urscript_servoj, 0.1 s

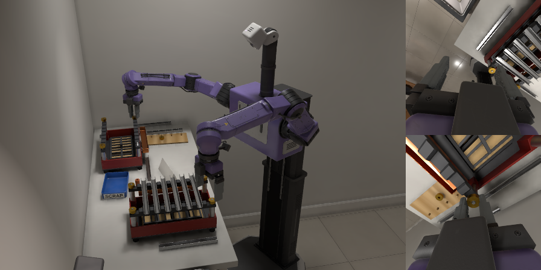R joints 129 95 61 81 -51 -125 -6, 394 -643 1037, 0 0 -100, 60 -80 0, 25. L joints 141 18 17 64 5 -97 36, 601 301 1162, 0 0 -100, 0 -100 0, 94. Torso joints 782. Base. Camera 1298 1228 1975, -52 -72 -46, -81 59 -1
servoj([2.2592, 1.6495, 1.0731, 1.4075, -0.8881, -2.1828, -0.1081]) # right
rq_move(187) # right
servoj([2.4589, 0.3130, 0.2958, 1.1144, 0.0869, -1.6999, 0.6325]) # left
rq_move(0) # left
set_torso([0.782])
set_base([0.000, 0.000, 0.0000])

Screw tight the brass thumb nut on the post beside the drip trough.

servoj([2.2373, 1.6455, 1.0905, 1.4044, -0.8852, -2.1771, 0.4734]) # right
rq_move(254) # right
servoj([2.4563, 0.3124, 0.2962, 1.1112, 0.0877, -1.7011, 0.6323]) # left
set_base([0.000, 0.000, 0.0007])
